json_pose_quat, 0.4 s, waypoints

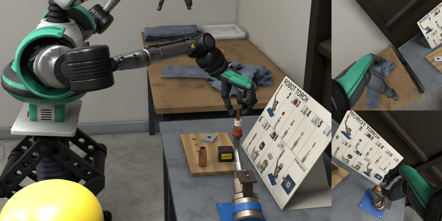R 535 -271 289, 3 -2 -100, 100 6 3, 15, tips 15 31 124, 24 62 125, 6 62 125, -10 40 66, -21 39 59. L 433 400 464, 0 0 -100, -100 0 0, 96, tips 15 12 123, 21 -106 124, 4 -106 125, -13 -107 122, -28 -104 102. Base. Camera 242 -1446 777, 7 92 -38, 100 -9 -2
{"right": {"position": [0.535, -0.271, 0.289], "rotation": [0.020, 0.687, 0.726, 0.002], "gripper": 0.015, "thumb": [0.015, 0.031, 0.124], "index": [0.024, 0.062, 0.125], "middle": [0.006, 0.062, 0.125], "ring": [-0.010, 0.040, 0.066], "little": [-0.021, 0.039, 0.059]}, "left": {"position": [0.433, 0.400, 0.464], "rotation": [0.001, 0.707, -0.707, 0.002], "gripper": 0.096, "thumb": [0.015, 0.012, 0.123], "index": [0.021, -0.106, 0.124], "middle": [0.004, -0.106, 0.125], "ring": [-0.013, -0.107, 0.122], "little": [-0.028, -0.104, 0.102]}, "base": [0.000, 0.000, 0.000]}

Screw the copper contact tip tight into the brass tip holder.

{"right": {"position": [0.538, -0.273, 0.289], "rotation": [0.006, 0.382, 0.924, 0.009], "thumb": [0.015, 0.032, 0.124], "little": [-0.021, 0.039, 0.060]}, "left": {"position": [0.433, 0.401, 0.463]}}
